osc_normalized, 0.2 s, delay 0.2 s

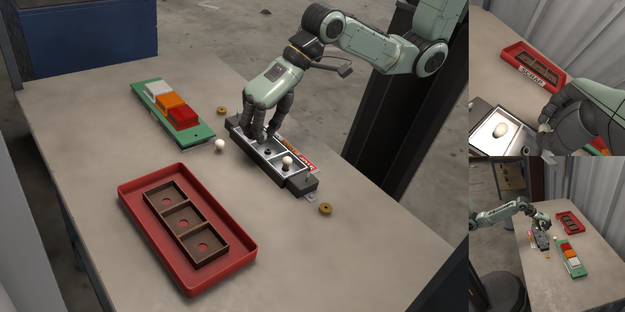R 478 -143 81, 1 0 -100, 97 -26 1, 14, tips 20 39 149, 30 71 150, 8 74 150, -13 50 69. Base. Camera 1071 214 597, -61 -44 -65, -65 75 10

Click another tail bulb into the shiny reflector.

[-0.019, 0.003, -0.058, 0.000, 0.000, 0.000, 1.00, -0.006, -0.013, 0.004, 0.001, 0.007, 0.005, 0.002, 0.009, 0.002, 0.000, 0.000, 0.000, 0.000, 0.000, 0.000]
